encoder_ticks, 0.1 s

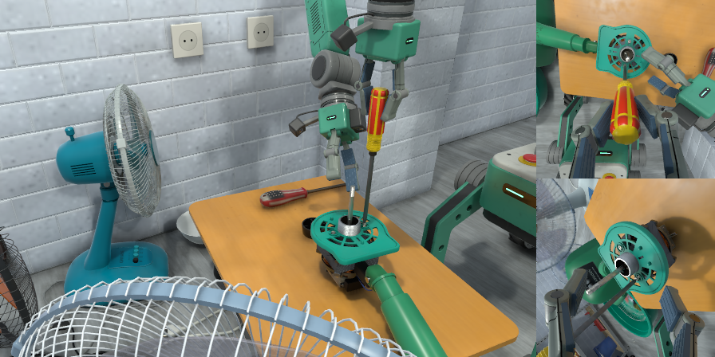R joints 76 38 55 95 45 5 148, 494 -142 410, 30 64 -71, -73 -33 -60, 80. L joints 102 -12 54 73 116 58 89, 482 -87 557, 0 -1 -100, 28 -96 1, 24. Torso joints 37. Base. Camera 936 429 788, -40 -79 -46, -89 46 0
2911,2484,2675,3130,2563,2103,3733,80,3203,1915,2663,2874,3365,2707,3064,24,37,0,0,2048

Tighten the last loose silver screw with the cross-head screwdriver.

2911,2484,2675,3130,2564,2102,3733,80,3171,1931,2702,2865,3321,2746,2717,0,37,0,0,2048
